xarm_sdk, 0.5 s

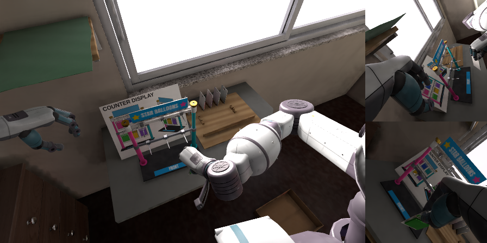R 464 207 184, 32 -9 -94, 83 50 23, 0, tips 21 49 153, 25 67 155, 9 55 79. L 523 590 417, 14 -15 -98, -67 72 -20, 36, tips 22 -30 153, 34 -86 155, 9 -86 154. Base. Camera 132 279 865, 63 -9 -77, -21 -98 -5
right.set_servo_cartesian([464.5, 206.5, 184.2, 166.1, 13.5, 117.7])
right.set_gripper_position(0)
right.move_thumb(21.2, 49.4, 153.1)
right.move_index(24.7, 66.7, 154.9)
right.move_middle(8.7, 55.4, 78.9)
left.set_servo_cartesian([523.4, 589.9, 416.6, -168.4, -0.1, -136.9])
left.set_gripper_position(260)
left.move_thumb(21.6, -29.6, 152.8)
left.move_index(33.9, -86.5, 154.5)
left.move_middle(9.1, -86.2, 154.1)
base.move(0.0, 0.0, 0.0)

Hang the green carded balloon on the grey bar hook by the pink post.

right.set_servo_cartesian([464.4, 286.7, 178.1, 164.9, 14.6, 103.1])
right.move_thumb(22.0, 56.4, 150.9)
right.move_index(25.6, 58.8, 152.5)
right.move_middle(8.7, 54.6, 79.5)
left.set_servo_cartesian([523.2, 589.5, 417.0, -168.3, 0.0, -136.9])
left.set_gripper_position(262)
left.move_thumb(21.4, -29.7, 152.8)
left.move_index(34.1, -86.1, 154.5)
left.move_middle(8.5, -86.1, 153.8)
